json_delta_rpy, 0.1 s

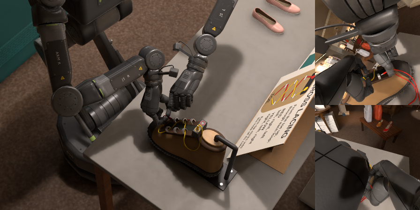R 445 -106 92, 47 30 -83, 21 -95 -23, 0, tips 18 37 106, 20 52 108, 7 46 62, -10 43 56, -22 42 51. L 479 -82 161, 37 -26 -89, -1 96 -28, 5, tips 18 -32 106, 18 -62 108, 6 -43 74, -9 -40 66, -21 -39 60. Base. Camera 1059 -810 1591, -38 40 -84, 69 72 3

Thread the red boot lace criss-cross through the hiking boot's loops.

{"right": {"position": {"x": 2.6, "y": 0.6, "z": 0.7}, "rotation": {"roll": -0.6, "pitch": -0.8, "yaw": 0.0}}, "left": {"position": {"x": 0.7, "y": -1.2, "z": -2.1}, "rotation": {"roll": 0.4, "pitch": -0.6, "yaw": 0.0}}}
